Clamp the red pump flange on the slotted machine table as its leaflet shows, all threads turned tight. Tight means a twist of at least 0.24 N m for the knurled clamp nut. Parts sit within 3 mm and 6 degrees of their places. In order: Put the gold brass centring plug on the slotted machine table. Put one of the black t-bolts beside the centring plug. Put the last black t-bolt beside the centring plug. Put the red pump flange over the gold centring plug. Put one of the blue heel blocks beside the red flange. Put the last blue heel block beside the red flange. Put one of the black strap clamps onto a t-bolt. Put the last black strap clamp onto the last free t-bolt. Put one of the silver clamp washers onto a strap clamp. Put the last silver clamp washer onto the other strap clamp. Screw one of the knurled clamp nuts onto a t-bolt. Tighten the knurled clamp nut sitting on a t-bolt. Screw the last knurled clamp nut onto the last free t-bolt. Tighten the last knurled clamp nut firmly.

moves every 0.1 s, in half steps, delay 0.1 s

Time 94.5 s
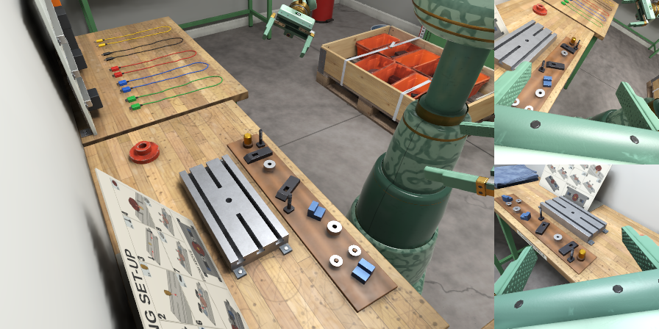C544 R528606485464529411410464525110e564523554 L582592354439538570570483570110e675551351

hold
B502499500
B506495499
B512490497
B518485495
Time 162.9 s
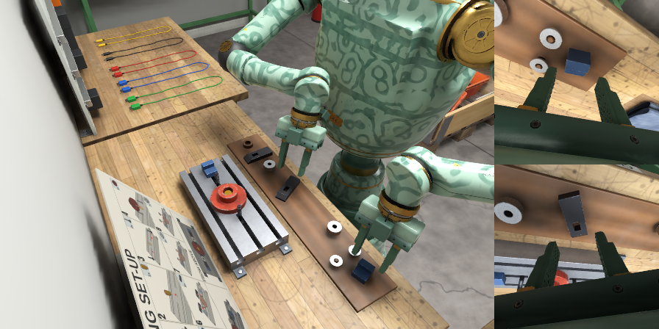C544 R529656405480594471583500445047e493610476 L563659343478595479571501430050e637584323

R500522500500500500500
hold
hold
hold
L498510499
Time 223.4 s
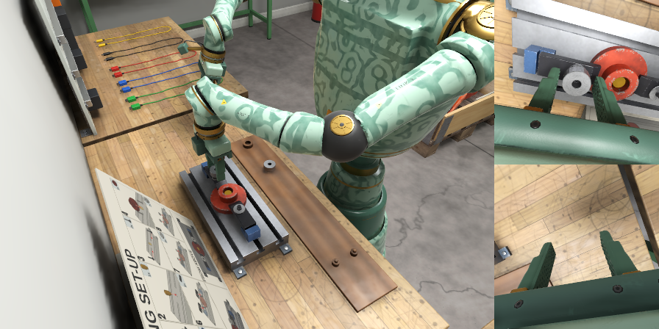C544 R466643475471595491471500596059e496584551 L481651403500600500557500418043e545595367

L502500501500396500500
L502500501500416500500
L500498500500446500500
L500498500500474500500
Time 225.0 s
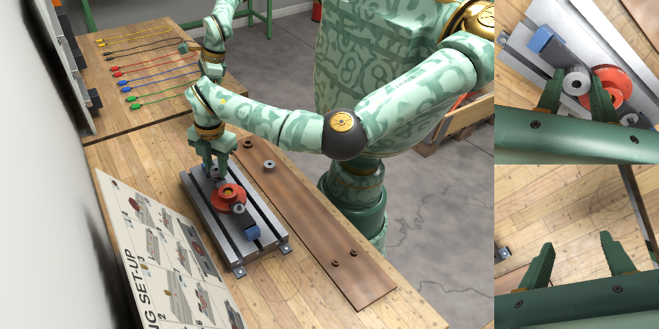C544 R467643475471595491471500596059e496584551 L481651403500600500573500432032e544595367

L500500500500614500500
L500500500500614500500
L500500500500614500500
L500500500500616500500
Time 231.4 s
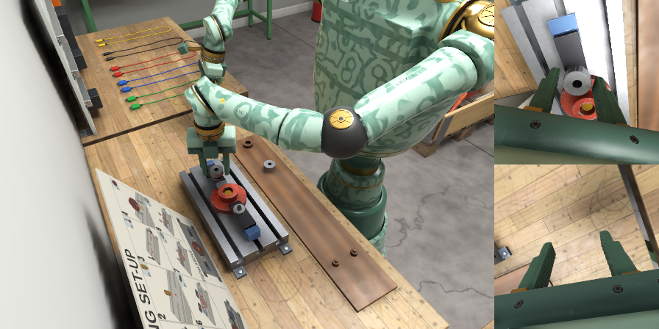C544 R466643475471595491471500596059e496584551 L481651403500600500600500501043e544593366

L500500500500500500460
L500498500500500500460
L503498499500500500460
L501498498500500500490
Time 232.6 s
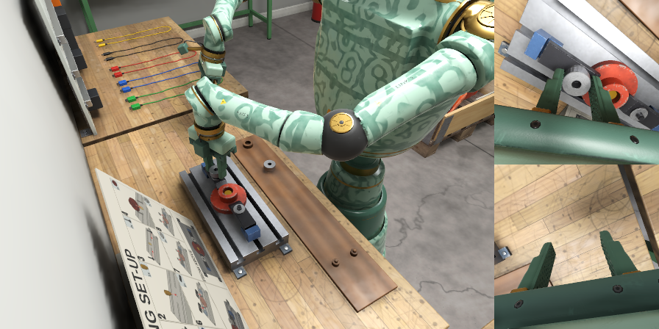C544 R466643475471595491471500596059e496584551 L481651403500600500571500429033e544595367

L501498498500608500500
L500498500500608500500
L500498500499608502500
L500498500499610502500
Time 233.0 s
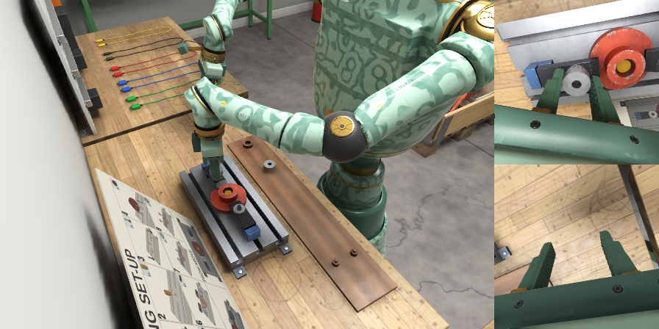C544 R466643475471595491471500596059e496584551 L481651403500600501501501400033e545596368

L501498498499610502500
L501498498499608502500
L501498498499608502500
L500498500497608501500
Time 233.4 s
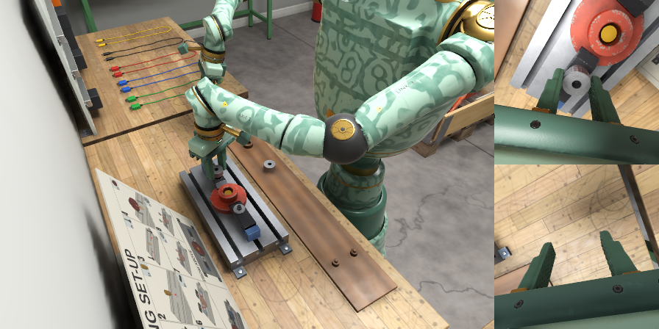C544 R466643475471595491471501596059e496584551 L481651403500600501430501429033e545598368

L500498500497608501500
L500498500499608502500
L500498500500608500500
L500498500499610502500
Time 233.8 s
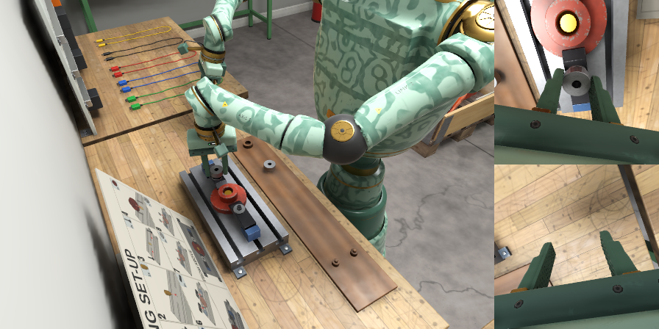C544 R467643475471595491471500596059e496584551 L481651403500600501400500508033e546599369

L500498500499610502500
L500498500499608502500
L500498500500608500500
L500498500502608501500
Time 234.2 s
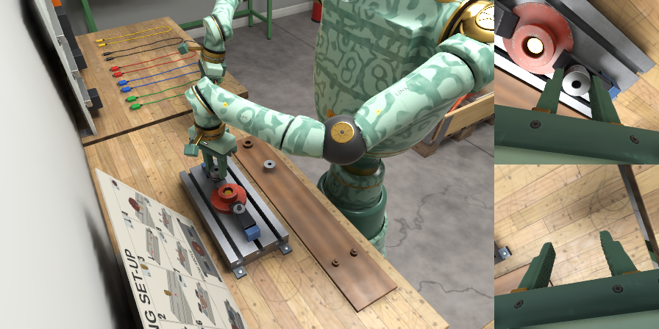C544 R466643475471595491471500596059e496584551 L481651403500600500428500569033e546600370

L500498500502608501500
L500498500502610501500
L500498500500610500500
L500498500500608500500
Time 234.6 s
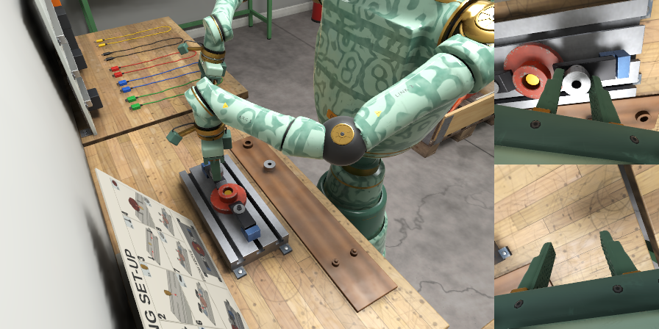C544 R466643475471595491471500596059e496584551 L481651403500600500507500600033e546601370

L500498500500604500500
L500498500502588501500
L502498501502568501500
L502498501500538500500
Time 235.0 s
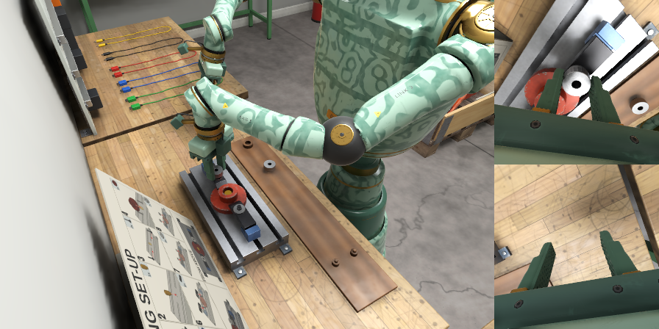C544 R466643475471595491471500596059e496584551 L481652403500600500561500579033e546601371

L502498501500514500500
hold
hold
L500498500500500500510
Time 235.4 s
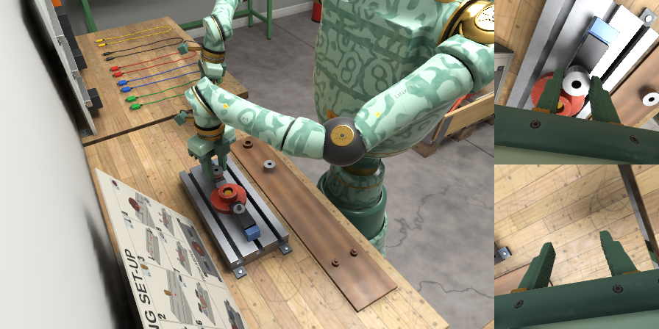C544 R466643475471595491471500596059e496584551 L481651403500600500569500572033e546601371

hold
hold
hold
L503500499500496500500
L503500499500474500500
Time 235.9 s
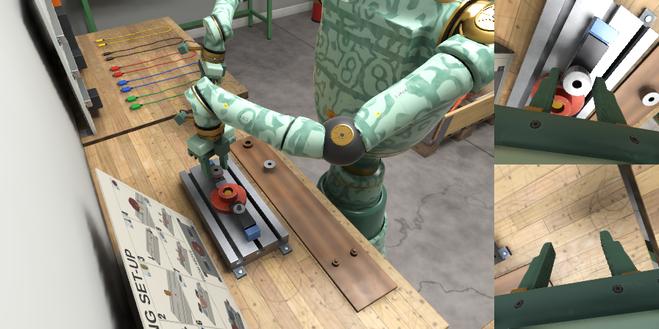C544 R466643475471595491471500596059e496584551 L481651403500600500569500572043e546601371

L502500501500448500500
L500498500500418500500
L500498500500398500500
L501500498500386500500
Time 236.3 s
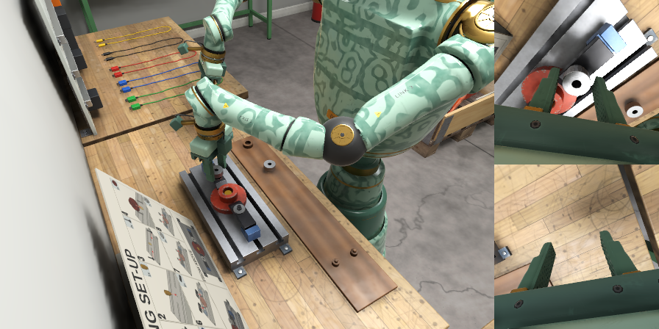C544 R466643475471595491471500596059e496584551 L481651403500600500541500591043e546601371

L501500498500384500500
L500498500500384500500
L502498501500386500500
L502500501500384500500
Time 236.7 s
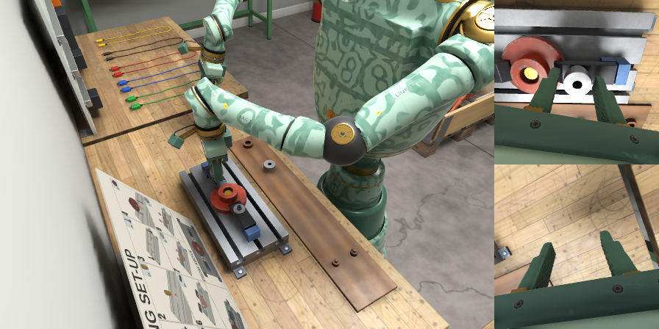C544 R466643475471595491471500596059e496584551 L481651403500600501461499592043e546600370

L502500501500384500500
L500498500500384500500
L500498500498386499500e499500502
L500498500498384499500
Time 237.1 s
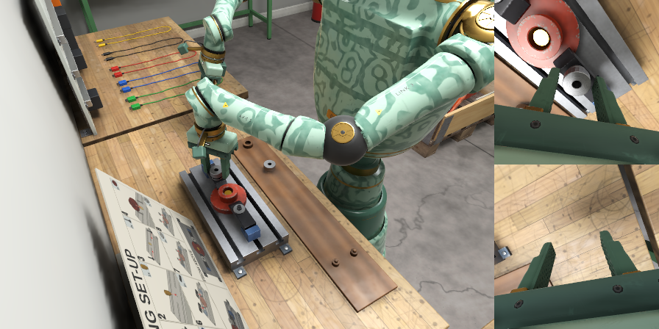C544 R466643475471595491471500596059e496584551 L481651403500600501406499534043e546599369

L502500501500384500500
L500498500500384500500
L502500501500384500500
L502498501500386500500
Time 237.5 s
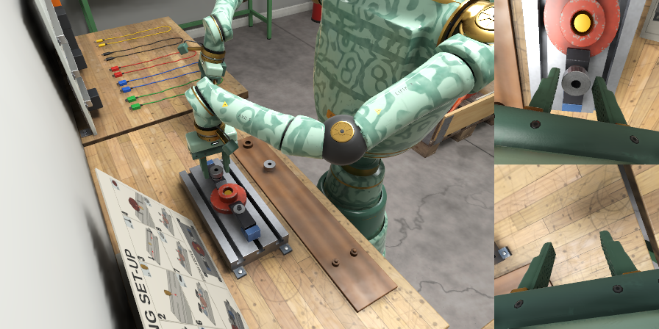C544 R466643475471595491471500596059e496584551 L481651403500600500417500444043e545598369

L500500500500386500500
L500500500500384500500
L500498500500384500500
L501498498500384500500
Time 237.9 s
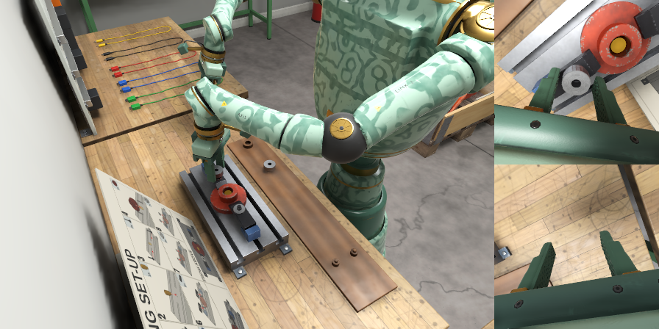C544 R466643475471595491471500596059e496584551 L481652403500600500474500403043e545597368

L503500499500384500500
L502500501500384500500
L500498500500384500500
L500498500500384500500
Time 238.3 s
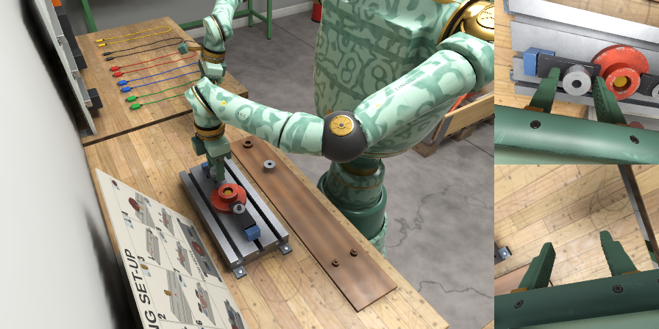C544 R466643475471595491471500596059e496584551 L481652403500600500563500422043e544595367

L501500498500388500500
L503500499500406500500
L500498500500428500500
L500498500499460502500
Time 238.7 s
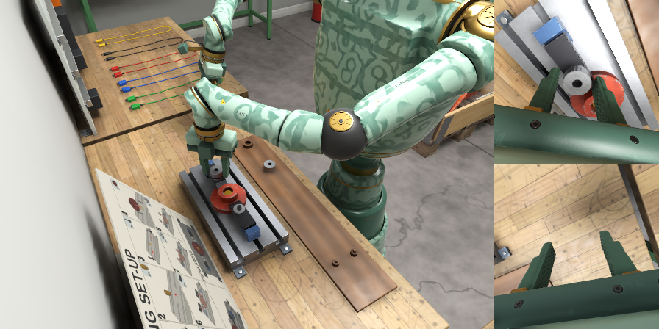C544 R466643475471595491471500596059e496584551 L481652403500600500597500478043e544594367

hold
L502500501500498500500
L502500501500500500460
L502498501500500500460
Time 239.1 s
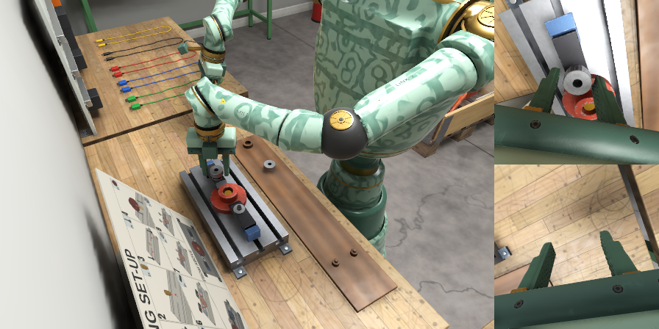C544 R466643475471595491471500596059e496584551 L481652403500600500600500496043e544593366

L500498500500500500468
L500498500
L502498501500504500500
L502498501500524500500
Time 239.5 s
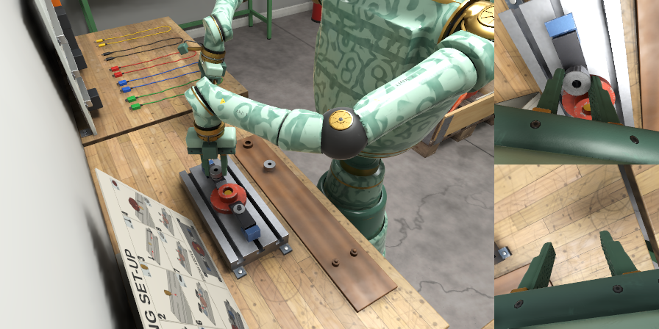C544 R466643475471595491471500596059e496584551 L481652403500600500600500496032e544593366

L500498500500550500500
L500498500500580500500
L501498498500598500500
L503498499500608500500
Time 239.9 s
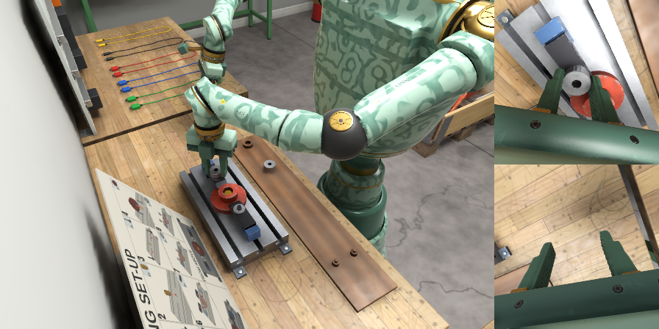C544 R466643475471595491471500596059e496584551 L481652403500600500593500463032e544594367

L503498499500610500500
L502500501500610500500
L500500500501610498500
L500498500498612499500
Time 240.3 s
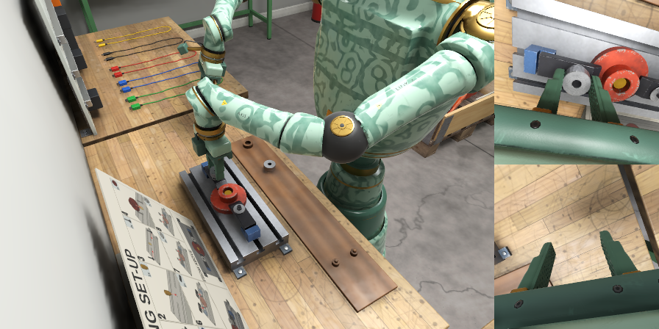C544 R467643475471595491471500596059e496584551 L481652403499600501531501405032e545596367

L501498498498610499500
L501498498500610500500
L501498498500610500500
L501498498499610502500
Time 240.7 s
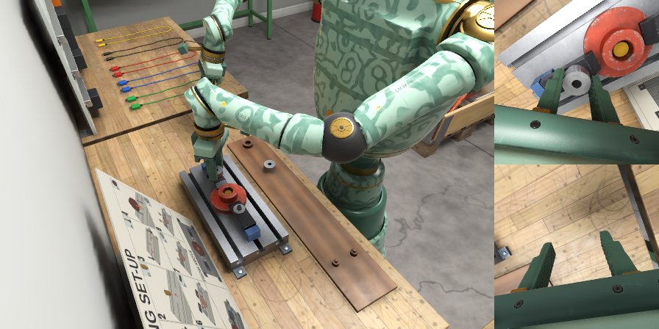C544 R466643475471595491471500596059e496584551 L481652403500600501454501411032e545598368

L501498498499612502500
L501498498497612501500
L500498500497610501500
L500498500499610502500
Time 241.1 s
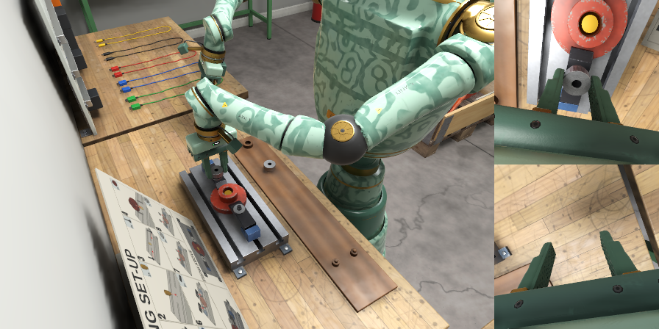C544 R466643475471595491471500596059e496584551 L481652403500600501404500470032e545599369

L500498500500610500500
L500498500500612500500
L500498500500612500500
L500498500500614500500
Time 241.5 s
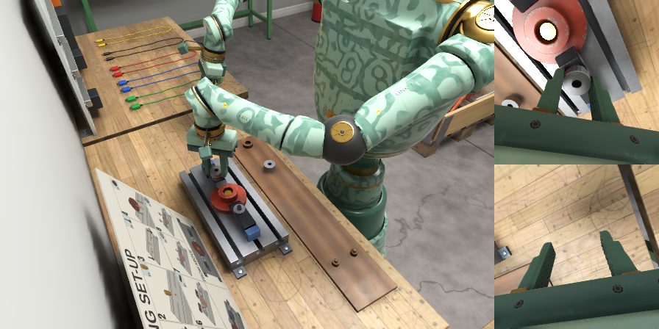C544 R467643475471595491471500596059e496584551 L481652403500600500411500545033e546600369

L500500500500614500500
L502500501500614500500
L502500501500612500500
L502500501500598500500
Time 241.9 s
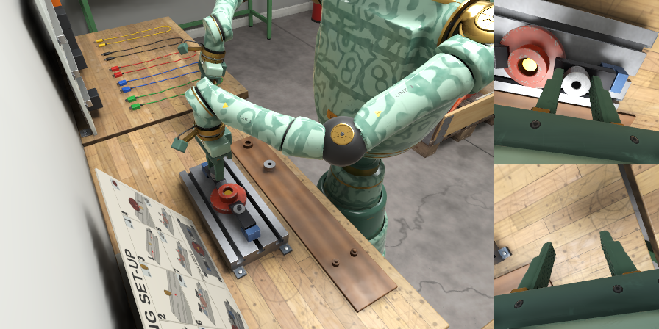C544 R466643475471595491471500596059e496584551 L481652403500600500470500596033e546601370

L502500501500580500500
L502500501500562500500
L501500498500548500500
L500500500500532500500
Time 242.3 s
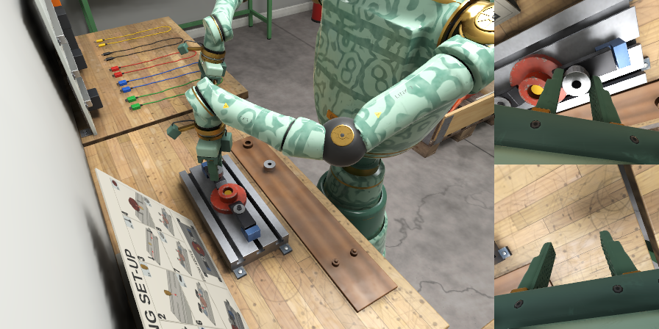C544 R466643475471595491471500596059e496584551 L481652403500600500523500597033e546601370

L500498500500518500500
L501498498500508500500
hold
hold
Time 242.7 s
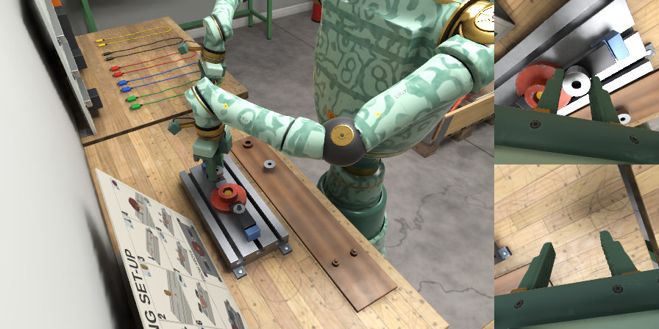C544 R466643475471595491471500596059e496584551 L481652403500600500533500594032e546601370

L501498498500514500500
L501498498500524500500
L501500498500526500500
L501500498500522500500
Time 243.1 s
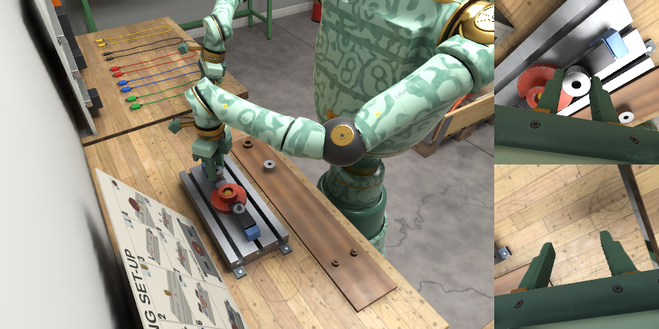C544 R466643475471595491471501596059e496584551 L481652403500600501539500592033e546601370

L501500498500516500500
L501500498500512500500
hold
hold
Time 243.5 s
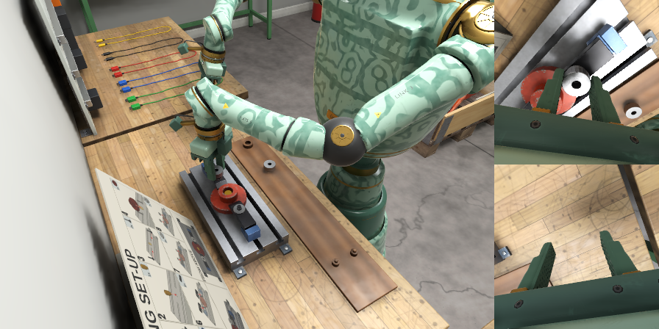C544 R467643475471595491471501596059e496584551 L481652403500600501549499587033e546601370

L501498498500504500512
hold
hold
L502500501
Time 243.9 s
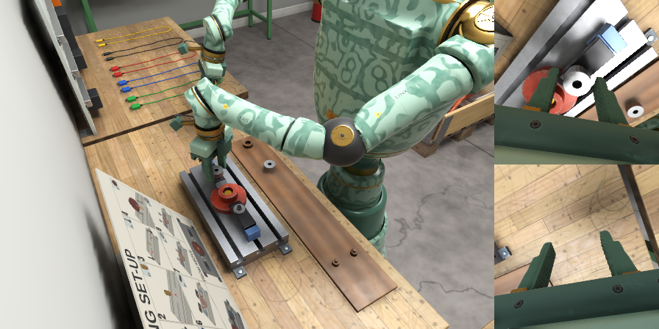C544 R466643475471595491471500596059e496584551 L481652403500600501550500587045e546601370

L502496501
L502482501
L502466501500496500500
L505454503500482500500
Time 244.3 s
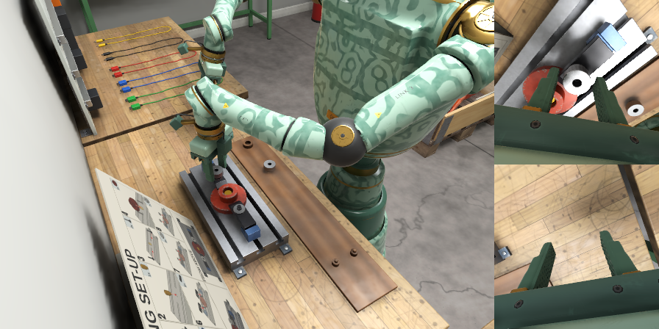C544 R466643475471595491471500596059e496584551 L481650403500600501550500586045e546601370

L510452506500464500503
L515466509500446500500
L520484513498432499500
L520494513500426500500
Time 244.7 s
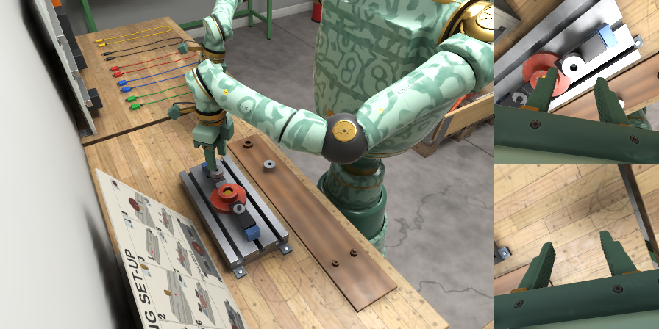C544 R466643475471595491471501596059e496584551 L483642404499600500529500596048e545597367

L520496513500426500500
L520496513501426498500
L522494514501426498500e502494489
L522496514500426500500
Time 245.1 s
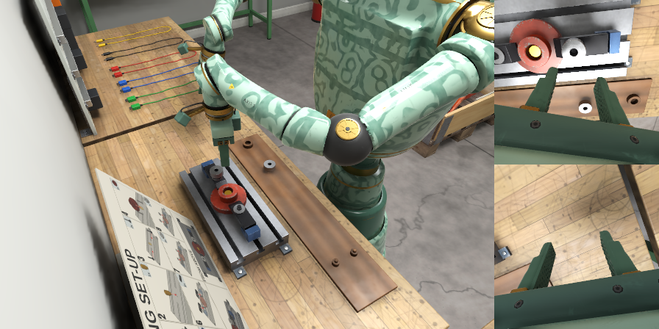C544 R466643475471595491471500596059e496584551 L487641406500600500477500597048e546595364

L522498514500426500500
L520498513500424500500
L520496513501424498500
L520496513501426498500
